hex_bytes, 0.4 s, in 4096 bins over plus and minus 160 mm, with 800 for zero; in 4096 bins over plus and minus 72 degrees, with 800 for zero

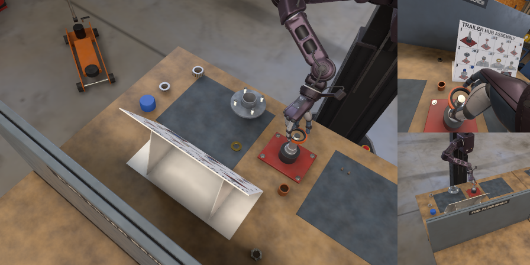R 307 829 537, 17 90 -39, -90 -1 -43, 36, tips 14 6 105, 13 72 106, 5 37 57, -8 35 51, -18 34 46. Base. Camera 974, 0 84 55, 100 0 0

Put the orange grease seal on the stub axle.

7317FB9C88007FC800BE5800800800800800800800800800800800800800800800800800800
